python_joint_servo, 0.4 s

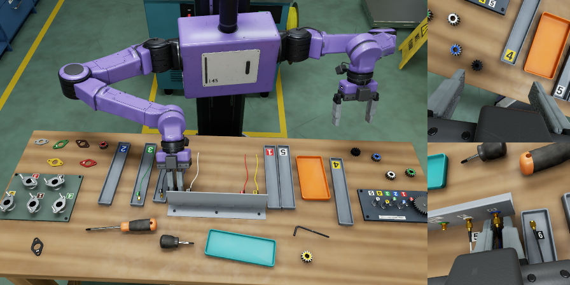R joints 107 64 75 128 -97 -84 106, 533 -218 38, 64 -2 -77, -16 -98 -11, 15. L joints 103 86 109 128 -42 -122 85, 419 330 155, 37 0 -93, 0 -100 0, 94. Torso joints 565. Base. Camera 1093 -172 950, -62 7 -78, 12 99 0
right.servo_j([1.876, 1.119, 1.304, 2.226, -1.699, -1.462, 1.851])
right.gripper.move(0.015)
left.servo_j([1.803, 1.494, 1.898, 2.233, -0.738, -2.126, 1.477])
left.gripper.move(0.094)
torso.move(0.565)
base.move(0.000, 0.000, 0.000)

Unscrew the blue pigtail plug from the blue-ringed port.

right.servo_j([1.873, 1.156, 1.309, 2.236, -1.719, -1.397, 1.825])
right.gripper.move(0.001)
left.servo_j([1.804, 1.493, 1.898, 2.234, -0.738, -2.128, 1.480])
